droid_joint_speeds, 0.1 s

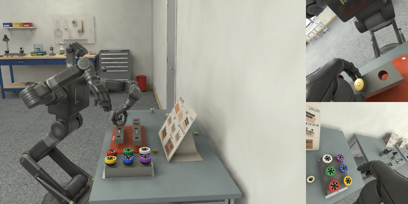R joints 132 71 -94 101 -104 97 -128, 474 -431 321, 0 0 -100, 88 -47 0, 96, tips 15 -12 123, 21 106 124, 4 106 125, -13 107 122, -28 104 102. L joints 90 11 -84 80 120 -90 -84, 398 -41 91, 0 0 -100, 89 45 0, 36, tips 15 -21 124, 23 -72 125, 6 -72 125, -10 -40 66, -22 -39 58. Torso joints 226. Base. Camera 1093 -1653 706, -27 93 -26, 96 28 -1

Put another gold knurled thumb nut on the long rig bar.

[0.00, 0.00, 0.00, 0.00, 0.00, 0.00, 0.00, 0.00, 0.000, 0.000, 0.000, 0.000, 0.000, 0.000, 0.000, 0.000, 0.000, 0.000, 0.000, 0.000, 0.000, 0.000, 0.000, 0.07, 0.01, 0.07, 0.02, 0.06, -0.05, 0.10, 0.63, 0.000, 0.000, 0.000, 0.000, 0.000, 0.000, 0.000, 0.000, 0.000, 0.000, 0.000, 0.000, 0.000, 0.000, 0.000, 0.000, 0.000, 0.000, 0.00]
